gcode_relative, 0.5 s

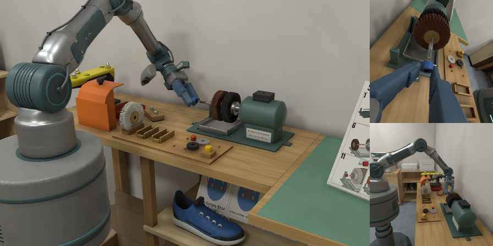R 620 -13 82, -15 -79 -60, -97 0 25, 25. Base. Camera -480 -954 569, 70 62 -37, 65 -76 -3

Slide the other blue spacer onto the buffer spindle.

G91 G1 X0.9 Y-16.8 Z1.8 A1.0 B0.1 C0.0 S0.1
